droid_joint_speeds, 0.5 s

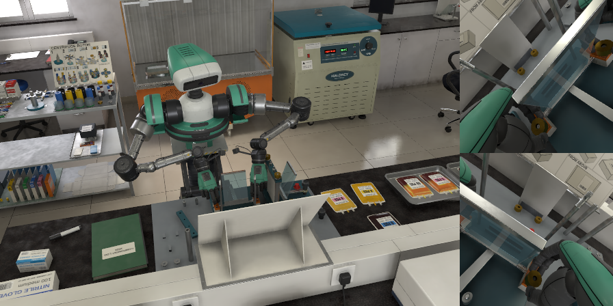R joints 62 33 -73 126 28 -91 81, 415 9 83, -1 13 -99, 100 5 0, 21, tips 14 29 124, 23 65 125, 6 66 124, -10 40 61, -21 40 55. L joints 86 75 -92 134 55 -61 50, 415 193 84, -9 3 -100, -95 29 10, 22, tips 16 -29 124, 24 -65 125, 6 -66 125, -10 -40 61, -21 -39 56. Torso joints 239. Base. Camera 1816 -170 1187, -84 15 -52, 21 98 -4

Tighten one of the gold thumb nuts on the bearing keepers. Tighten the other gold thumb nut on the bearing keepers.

[0.17, 0.35, 0.01, -0.14, 0.88, 1.00, -1.51, 0.75, -0.001, -0.016, 0.004, 0.001, 0.007, 0.001, 0.000, 0.007, 0.001, 0.000, 0.000, 0.004, -0.001, -0.002, 0.006, -0.02, -0.37, 0.01, 0.04, -0.35, -0.94, 1.61, 0.75, 0.000, 0.012, 0.002, 0.001, -0.006, 0.001, 0.000, -0.006, 0.001, 0.000, 0.000, 0.004, -0.001, 0.000, 0.005, 0.000, 0.000, 0.000, 0.000]
